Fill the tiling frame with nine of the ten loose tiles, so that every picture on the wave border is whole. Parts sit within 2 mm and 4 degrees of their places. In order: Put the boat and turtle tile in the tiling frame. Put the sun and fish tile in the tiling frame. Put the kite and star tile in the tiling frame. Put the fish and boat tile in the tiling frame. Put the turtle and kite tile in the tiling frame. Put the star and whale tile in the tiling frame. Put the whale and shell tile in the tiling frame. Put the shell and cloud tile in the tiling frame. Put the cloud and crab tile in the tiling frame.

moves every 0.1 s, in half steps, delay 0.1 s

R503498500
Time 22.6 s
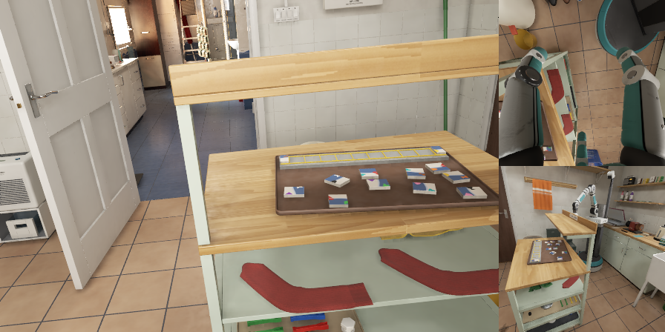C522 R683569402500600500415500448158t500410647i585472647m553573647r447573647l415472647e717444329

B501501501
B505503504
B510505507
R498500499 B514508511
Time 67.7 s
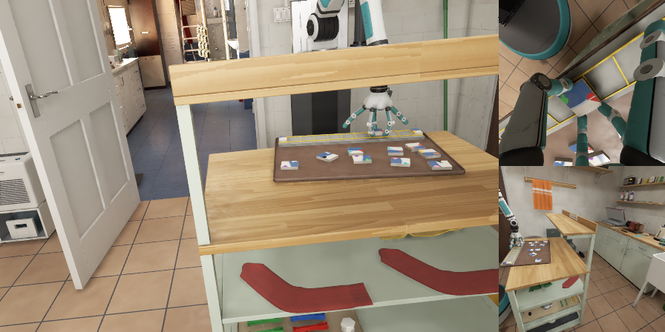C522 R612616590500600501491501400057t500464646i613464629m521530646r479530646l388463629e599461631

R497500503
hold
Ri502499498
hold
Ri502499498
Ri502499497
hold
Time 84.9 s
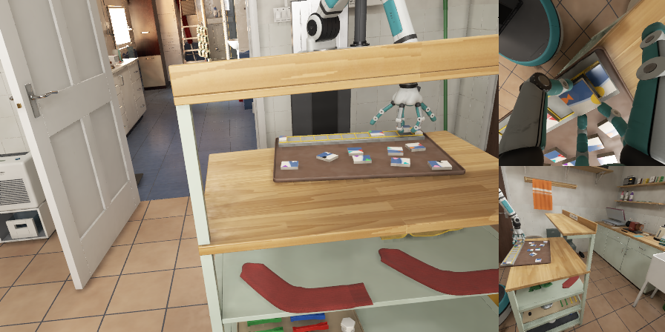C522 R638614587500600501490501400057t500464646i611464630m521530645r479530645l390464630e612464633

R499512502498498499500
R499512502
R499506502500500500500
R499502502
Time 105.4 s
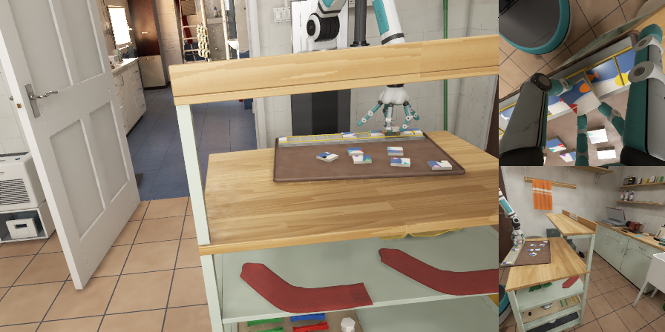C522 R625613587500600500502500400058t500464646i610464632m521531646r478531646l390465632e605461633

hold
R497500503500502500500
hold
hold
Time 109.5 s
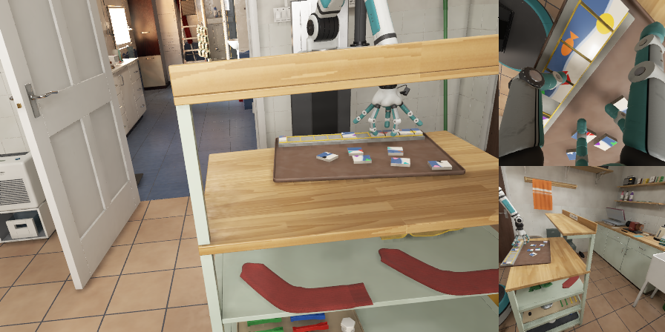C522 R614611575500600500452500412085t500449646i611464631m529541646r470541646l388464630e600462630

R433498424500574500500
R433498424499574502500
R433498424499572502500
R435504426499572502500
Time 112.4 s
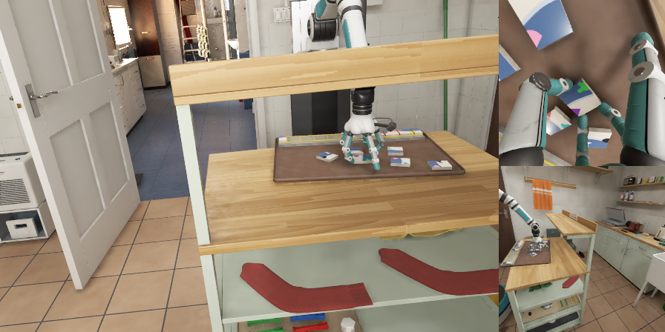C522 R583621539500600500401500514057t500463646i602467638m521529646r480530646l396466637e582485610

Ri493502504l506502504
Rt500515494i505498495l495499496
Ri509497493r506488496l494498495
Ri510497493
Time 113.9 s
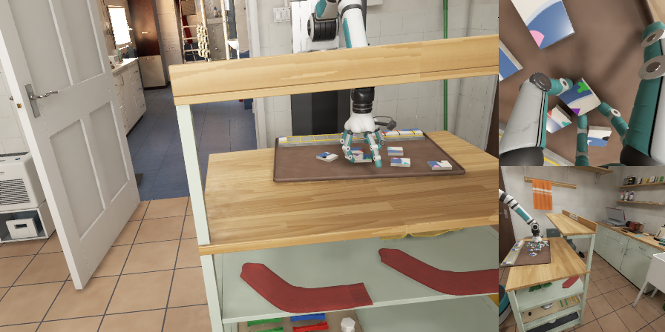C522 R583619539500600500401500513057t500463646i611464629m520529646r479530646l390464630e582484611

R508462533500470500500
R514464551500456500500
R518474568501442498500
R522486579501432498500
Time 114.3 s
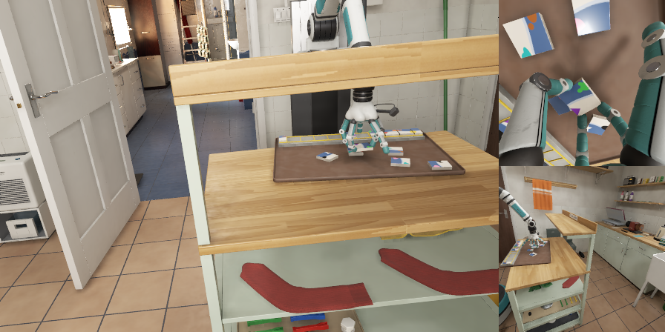C522 R586612548500600499401499486057t500463646i611464629m520529646r479530646l390464630e583475616

R525494582500428500500
R525496582500426500500
R523498583500426500500
R522498582501428498500
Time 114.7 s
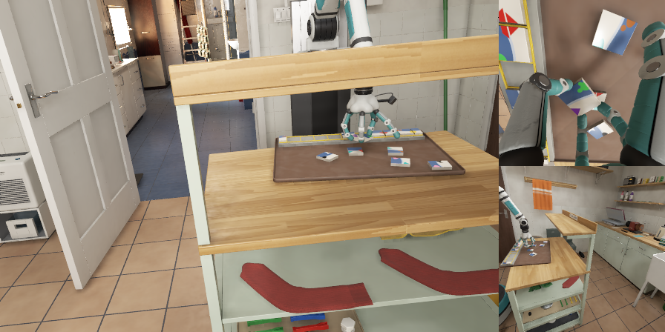C522 R592611565500600499423499436057t500463646i611464629m520529646r479530646l390464630e586466624

R522498582503428500500
R522502582502430501500
R520508572500438500500
R516512558501448498500
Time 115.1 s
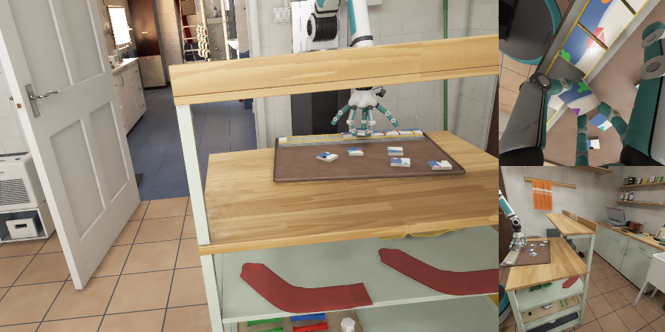C522 R597612583500600500467499406057t500463646i611464629m520529646r479530646l390464630e589460630

R510512540501464498500
R506508526500478500500
R502504513
hold
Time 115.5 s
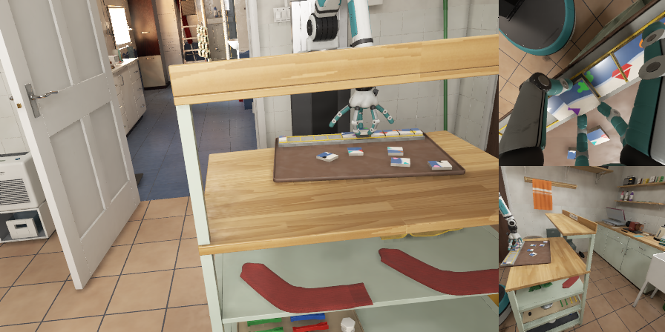C522 R599614590500600500491500400057t500463646i611464629m520529646r479530646l390464630e592458632

R499498502501500498500
hold
R497498503500500500500
hold
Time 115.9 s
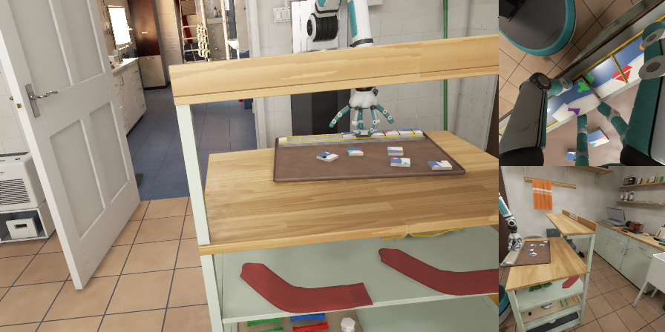C522 R599614590500600500491500400057t500463646i611464629m520529646r479530646l390464630e592459632

R499498502
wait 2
R499504502
R500512500
R498512499
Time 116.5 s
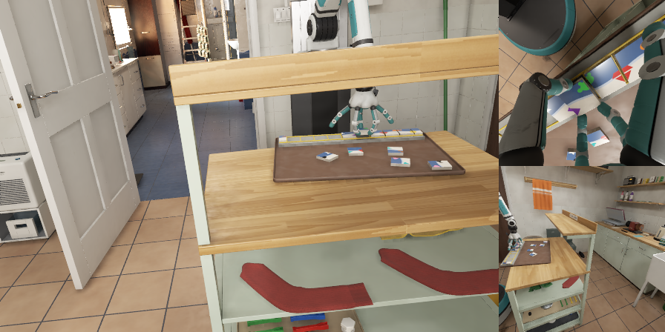C522 R599615590500600500491500400057t500463646i611464629m520529646r479530646l390464630e592459632

R497506500
R497502503
R497502503
R499502502
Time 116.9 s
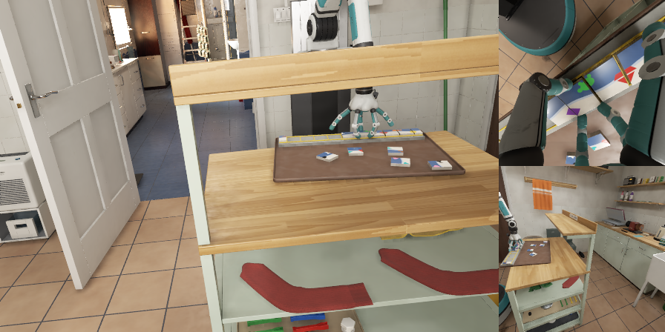C522 R599617590500600500491500400057t500463646i611464629m520529646r479530646l390464630e592460630

hold
hold
hold
hold
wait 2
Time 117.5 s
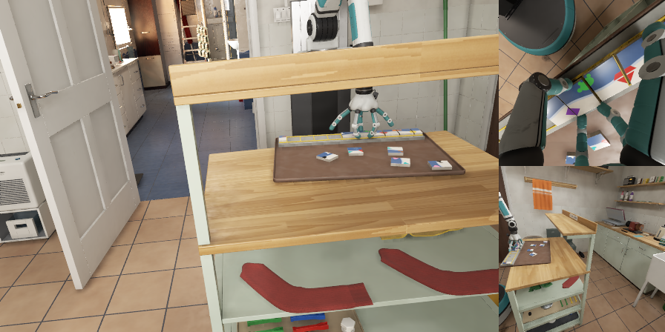C522 R599617590500600500491500400057t500462646i611464629m520529646r479529646l390464630e592461630

hold
Rt500513496m495491497r505491497
R499502502t500505499m498496499r502497499l499500500
Rt500499500m500501500r500501500l500501500
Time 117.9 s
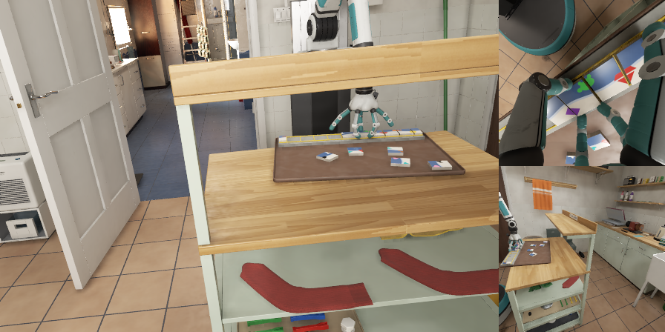C522 R599617590500600500491500400057t500462646i611464629m520529646r479529646l390464630e592461630

Rl501500500
R497494503t500500499m501501500r499501500
R497484503t500500499
R499476502t500498500m502502500r498502500
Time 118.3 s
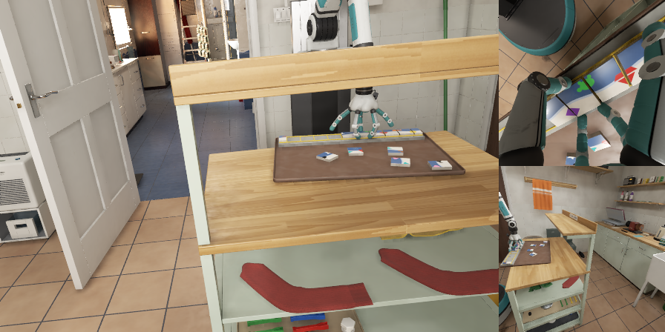C522 R599617590500600500491500400060t500460646i611464629m520531646r479530646l392465631e592461630

R499470502t500496500m504505500r496504500l497499498
R499476502i501500500m504505500r496505500l496499498
R497484503i500500501m504503501l497499499
R499492502t500499501i500500501r499502501l498500499
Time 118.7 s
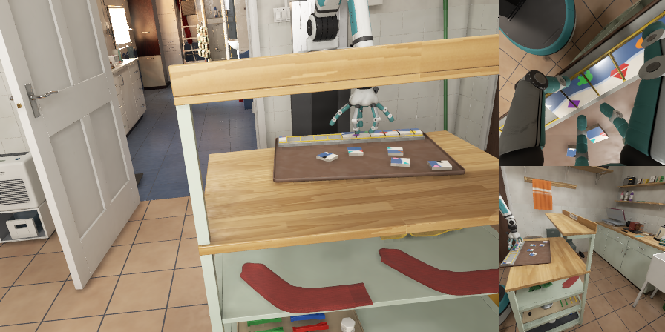C522 R599612590500600500491500400069t500457646i612464629m524534646r475534646l389464630e591457634

Ri500499500
hold
hold
hold
R491498495500496500500t500497500m502502500r498502500
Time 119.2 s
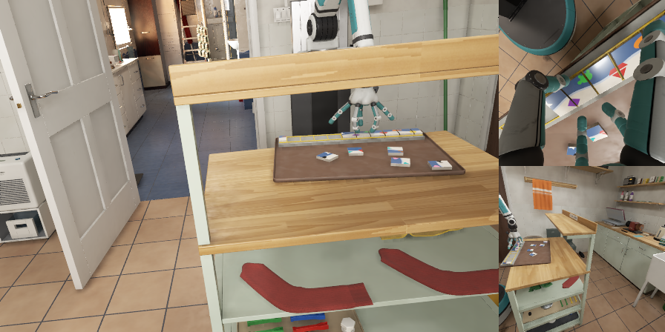C522 R599611590500600500491500400073t500456647i612463629m526536647r474536647l387464629e591457634

R480498486500492500500t500494500m504505500r496505500
R465498470500482500500t500494500m504505500
R450498454500474500500
R436498440500466500500
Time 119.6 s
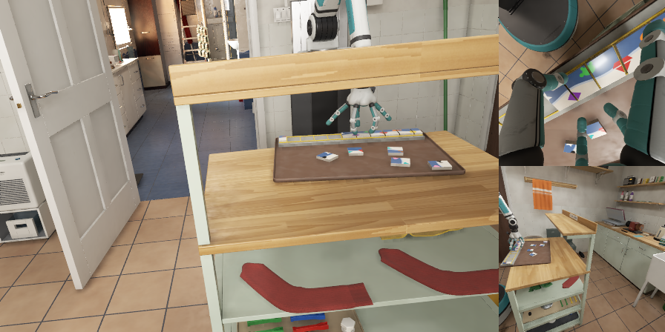C522 R596611586500600500498500400082t500451647i612463629m529539647r471539647l387464629e589458633

R426500429498460499500r499501500
R422500425497458500500m500501500
R422498425499456502500
R422502425499456502500
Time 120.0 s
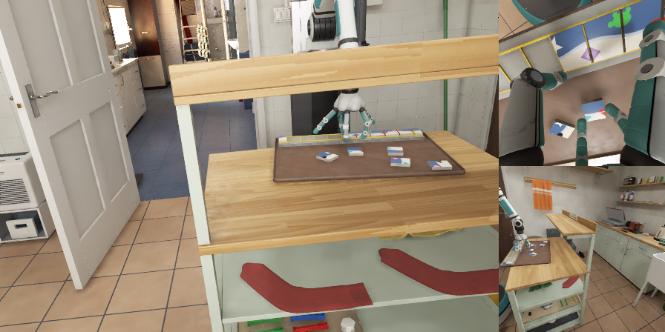C522 R580611571501600500526500404085t500449647i612463629m530541647r470541647l387464629e580463627

R423508426499458502500
R434514436500464500500
R445514447500470500500
R462512465499478502500
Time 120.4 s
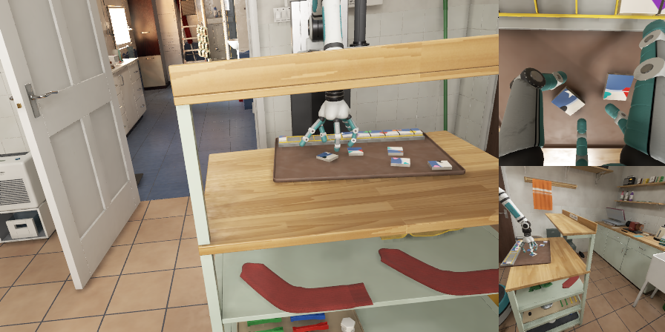C522 R564613555501600501555500416086t500449647i612463629m530541647r470541647l387464629e572472620

R477508480499486502500
R488504492
R496500499
hold
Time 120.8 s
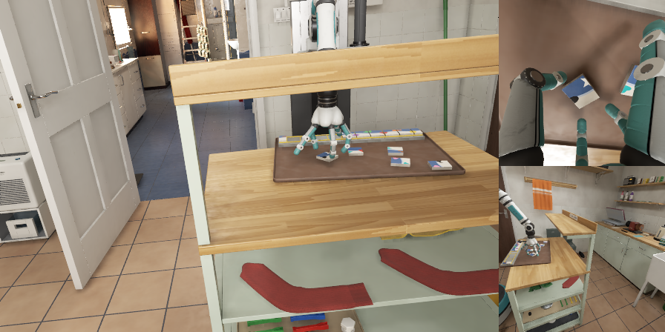C522 R558615550500600501564500423086t500449647i612463629m530541647r470541647l387464629e569476616

hold
hold
R502508501t500504500m498497500r502497500
R502518501t500507500m496494500r504494500
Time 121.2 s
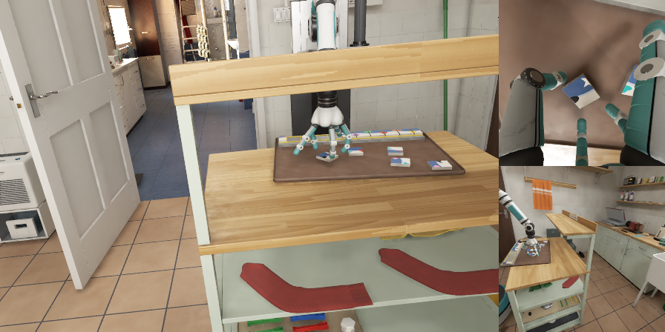C522 R558616550500600500564500423085t500449647i612463629m530541647r470541647l387464629e569476617

R500520500t500510500m494492500r506492500
R499518502t500511500m493491500r507491500
R499512502t500506500m497495500r503496500
R499506502t500504500m497496500r503496500
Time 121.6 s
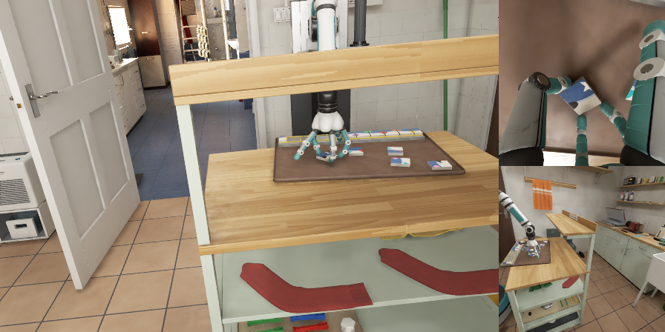C522 R559620550500600501564500423063t500461647i612463629m523532647r477532647l387464629e569479615

Rt500505498i499501501m498497499r502497499l501500501
Rt500509497i494502505m495494498r504494498l504501504
Rt500511496m494493497r505492497l506501505
R500502503i494502505m495493497r505493497l506502505
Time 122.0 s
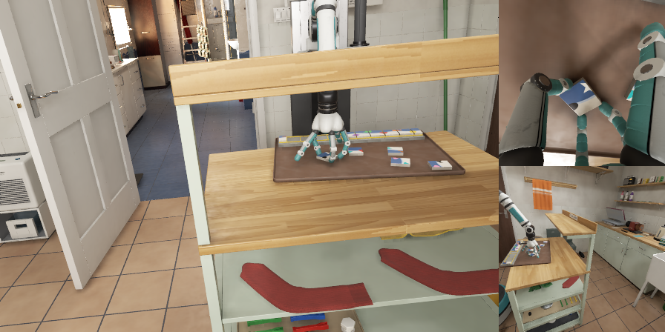C522 R559620549500600500564500423060t500463646i609464632m522531647r478531647l389464631e569480614

Ri494502505m495492497r505492497l506502505
Rt500511496i494502505l506502505
Rt500512496i494502504m495491497r506491497l506502504
Ri494502504l506502504
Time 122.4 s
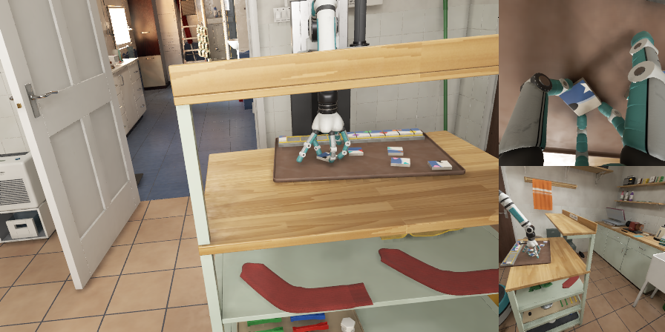C522 R559620549500600500564500423059t500463646i601467638m522531646r478531646l398467638e569480614

Ri494502504l507502504
Ri494503504l507502504
Ri506499495l494498495
Ri507498495l490497493
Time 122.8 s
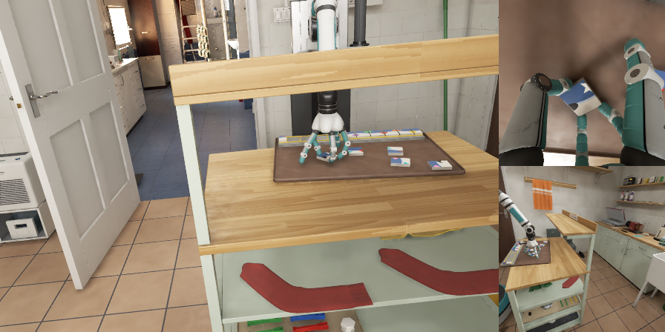C522 R559620549500600500564500423059t500464646i596469642m522531646r478531646l403469641e569480614

Ri508497494l490497493
Ri509497493l491497492
Ri508497493l493498494
Ri507498494
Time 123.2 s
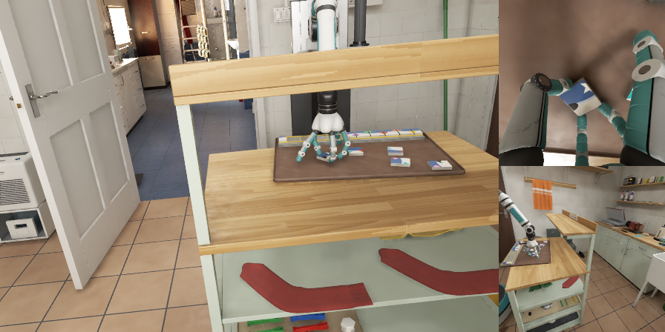C522 R559620549500600500564500423059t500464646i606466634m522531646r478531646l392465632e569480614

hold
Ri502499498
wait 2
R499496504
R499488504500502500500
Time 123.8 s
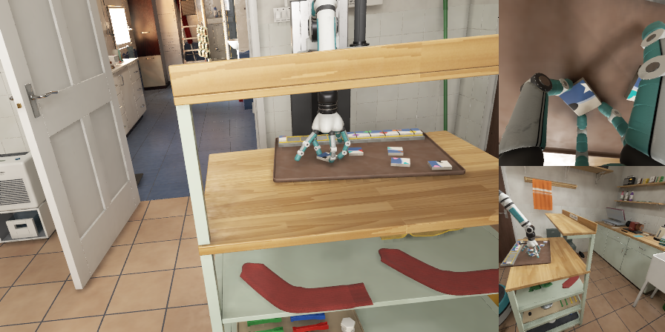C522 R559620549500600500564500423059t500464646i611464629m522531646r478531646l389464630e569480614

R501476511500506500500
R506466524500512500500
R515462547500522500500
R522464566500532500500
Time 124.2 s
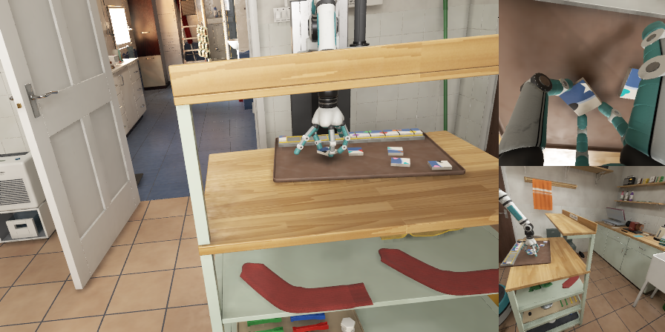C522 R560615553500600500558500419058t500463646i611464629m522531646r478531646l389464630e570476617

R528474584500542500500
R532486598500550500500
R534494605500554500500
R532500604501552498500
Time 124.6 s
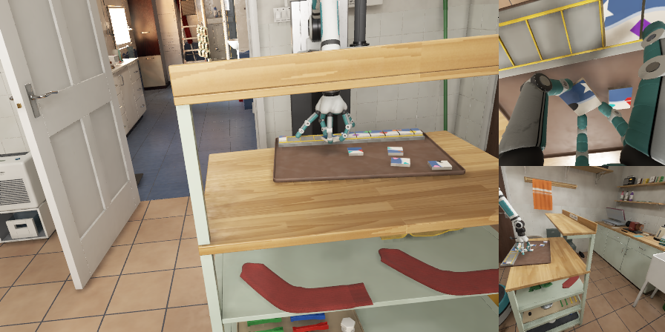C522 R567611575500600499523500403058t500463646i611464629m522531646r479531646l389464630e574461628

R528508590501546498500
R523514575500538500500
R515512553500526500500
R510508532501516498500
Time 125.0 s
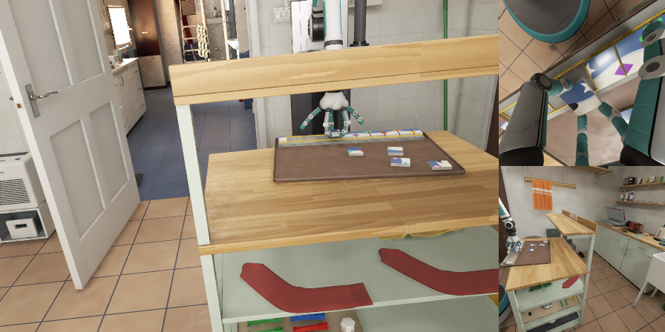C522 R573613590500600499496499400058t500463646i611464629m522531646r479531646l389464630e576458632

R503504515
hold
R499498502
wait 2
R499504502
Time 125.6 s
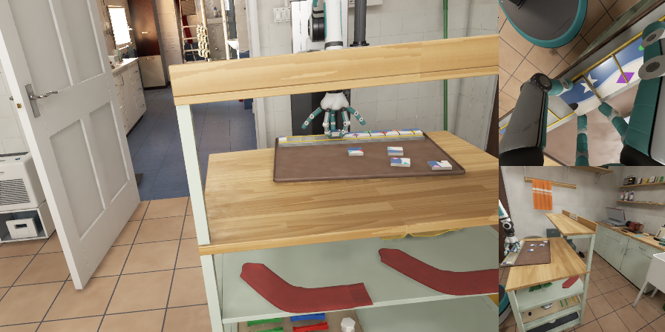C522 R574614593500600500491500400058t500463646i611464629m522531646r479531646l389464630e577458632

R499512502500502500500
R499512502
R499508502
R499504502
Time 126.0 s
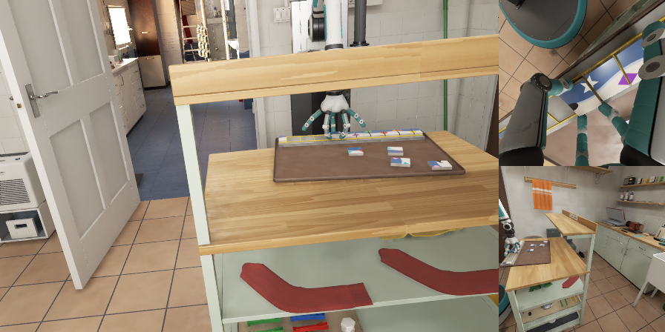C522 R574617593500600500491500400058t500463646i611464629m522531646r479531646l389464630e576459630

R499502502
hold
hold
hold
hold
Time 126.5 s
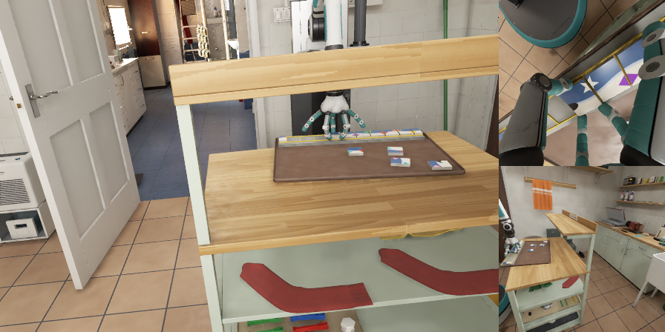C522 R574617593500600500491500400058t500463646i611464629m522530646r479530646l389464630e576459630

hold
R499502502t500506498m497496499r503496499
Rt500499500m500499500r500499500
Rm500501500r499500500
Rm501501500r499501500
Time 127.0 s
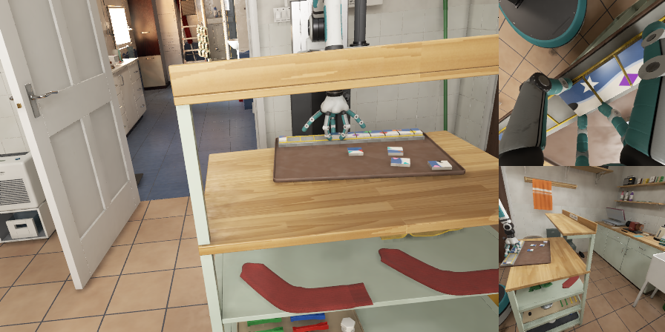C522 R574617593500600500491500400060t500461647i611464629m521531646r479531646l389464630e576460630

R499492504t500500499r499501500
R499484504t500499500m502501500r499501500
R499476502t500495500m503504500r497504500
R500472500t500495500i501500500m503504500r496504500
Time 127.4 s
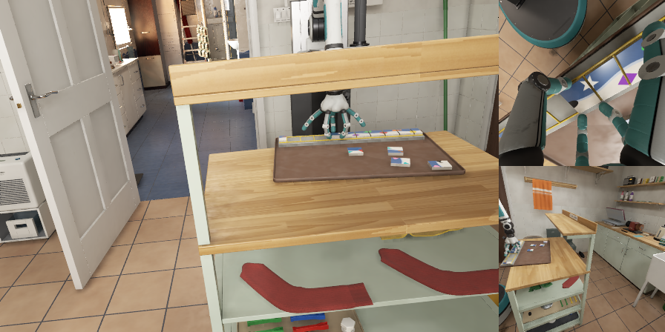C522 R574615593500600500491500400063t500460646i611464629m523532646r478532646l389464630e576459631

R507476492500494500500l499499500
R516484482500488500500
R530492462497480500500m501501500
R544498446497470500500
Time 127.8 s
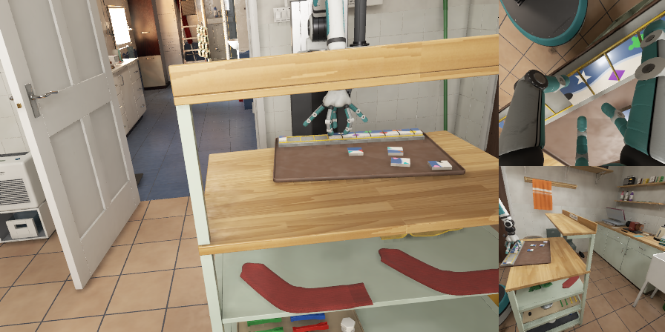C522 R576611590500600500497500400072t500456646i613463629m525536646r474536646l387463629e578456634

R558498429498458499500
R569498417498452499500
R573498412497450500500
R574498411496450499500
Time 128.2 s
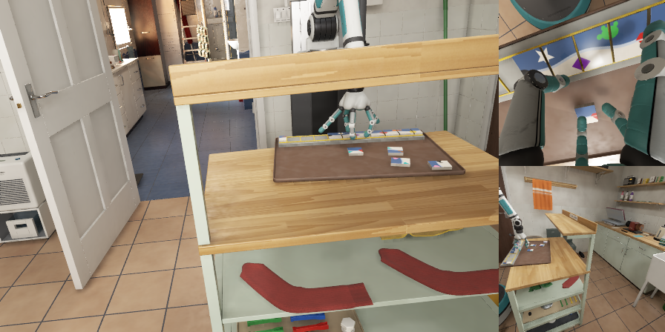C522 R592611570500600499533499406073t500456646i612463629m526536646r474536646l388463630e587463627

R573498412496450499500
R573498412496450499500
R573498412497450500500
R573498412497450500500
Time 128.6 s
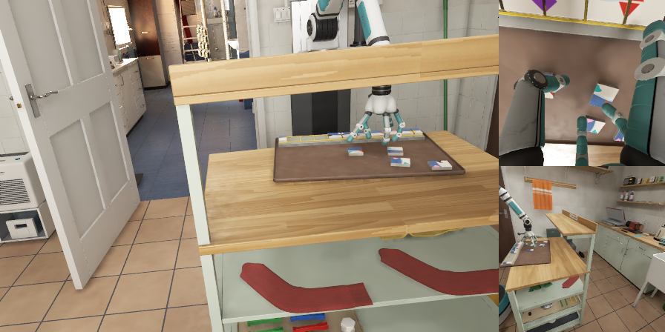C522 R608611550501600497566497425073t500456646i612463629m526536646r474536646l388463630e595472619

R573498412496450499500
R571498411494450500500
R571500411494450500500
R571504414496452502500
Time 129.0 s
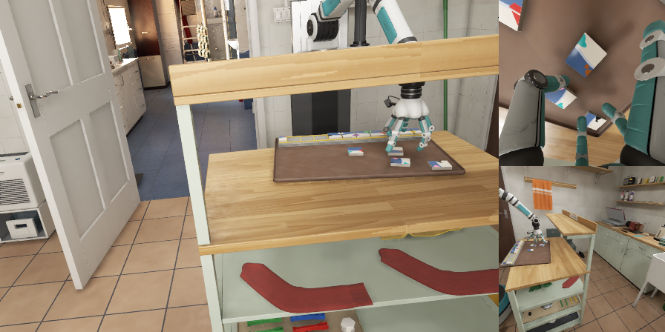C522 R622611533501600495587497452073t500456646i612463629m526536646r474536646l388463630e600483614

R562510424496456502500
R552512436496464499500
R535510456496476499500
R519506474497486500500
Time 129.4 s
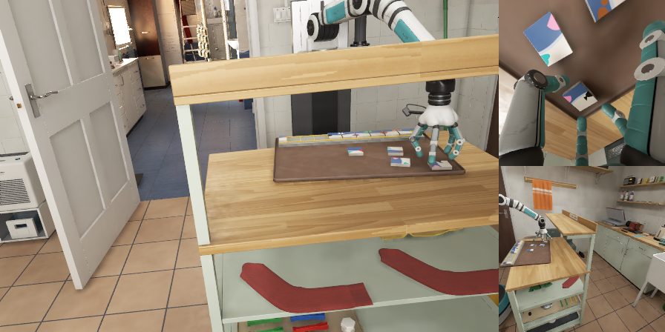C522 R635614517502600495598497480073t500456646i612463629m526536646r474536646l388463630e606502608

R508502488
hold
R499496502498500499500
hold
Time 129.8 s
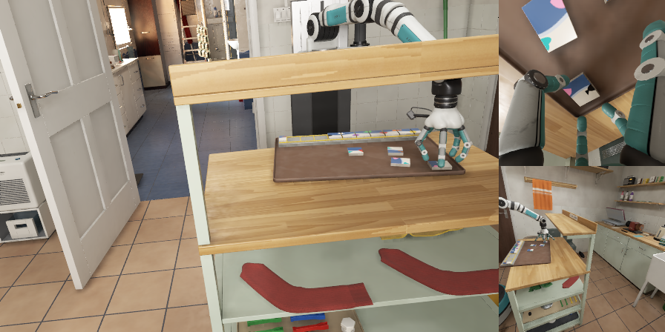C522 R637615514502600494599497485073t500456646i612463629m526536646r474536646l388463630e608508606

R497498503
hold
hold
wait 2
R499500502498500499500t500501500m500499500r500499500
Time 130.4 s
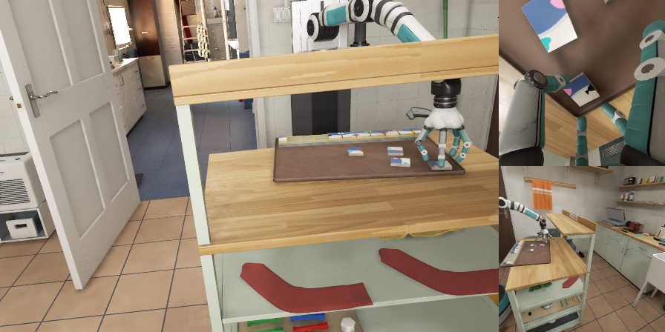C522 R637615514502600494599497485073t500456646i612463629m526536646r474536646l388463630e608508607

R499506502r500500501
R499514502504500501500t500506499i498501502m497495499r503495499l501501501
R499518502510500503500t500501500i501500500m500499500r501499500l500500499
R499520502510500503500t500501500m499499500r501498500l499500499
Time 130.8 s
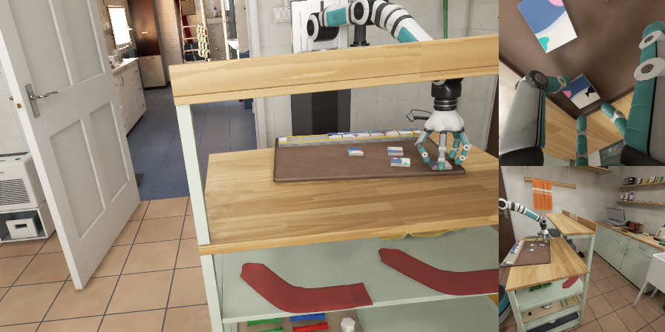C522 R637617514502600496599497484067t500459646i612464630m525534646r475534646l388464630e608511606

R499516502506500502500t500508498i497501502m496494499r505494498l502501502
R499508504t500500501i499500500m500500501r500500501l499500499
R499502504t500498501i503499497r499501501
R497502503500500500500t500496501i504499496r498502501
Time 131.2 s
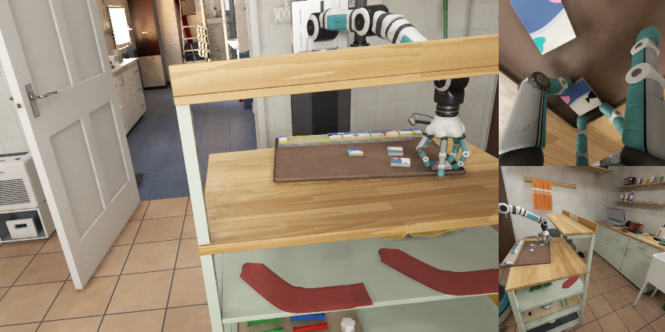C522 R637620514500600500599500484064t500460646i609465633m524532646r477532646l388464630e608519605

hold
Ri504499496r498502500
Ri502499498m501503501
Rt500501500i504498496m499500500r500499500
Rt500504500m498498500r502497500
hold
Rt500501500m499500500r501500500
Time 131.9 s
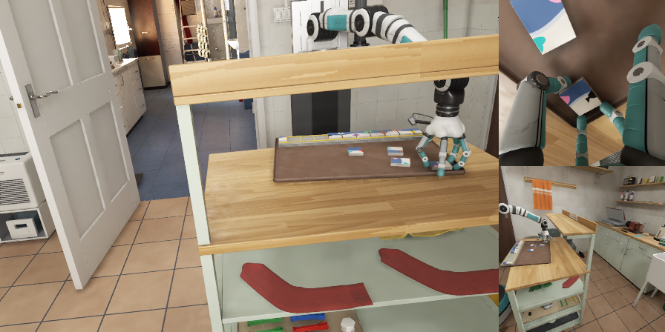C522 R637620514500600500599500484064t500460647i610464632m524532646r477532646l387464629e608520605

Rt500510497i501500499m494492498r505493498l502500502
Rt500520492i498501502m489485494r510486494l504501504
Rt500523490i495502505m486482492r512483492l506502505
Rt500516494i493502506m490487495r508488495l506502505
R497500503t500513495i493502505m492489496r506489496l506502505
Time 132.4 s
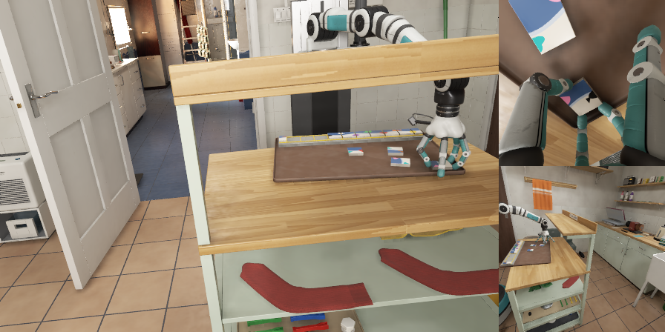C522 R637621514500600500599500484057t500464646i608465634m522530646r479530646l391464632e608520605

Ri495502504l506502505
Rt500514495i495502503l506502504
Ri505499496l496499496
Ri505498496
